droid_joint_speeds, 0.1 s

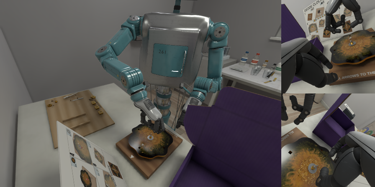R joints 66 19 -70 75 67 -53 -11, 559 -19 895, 2 1 -100, 52 86 2, 18, tips 17 24 106, 17 70 108, 7 44 74. L joints 9 14 -23 117 10 -60 25, 473 95 877, 21 -30 -93, -96 12 -25, 5, tips 15 -32 124, 16 -61 125, 6 -44 75. Torso joints 339. Base. Camera 953 16 1288, -85 -18 -50, -24 97 5

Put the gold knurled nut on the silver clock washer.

[0.00, 0.00, 0.00, 0.00, 0.00, 0.00, 0.00, 0.82, 0.000, 0.000, 0.000, 0.000, -0.001, 0.013, 0.000, 0.000, 0.000, 0.00, 0.00, 0.00, 0.00, 0.00, 0.00, 0.00, 0.94, 0.000, 0.000, 0.000, 0.000, 0.000, 0.000, 0.000, 0.000, 0.000, 0.000, 0.000, 0.000, 0.00]
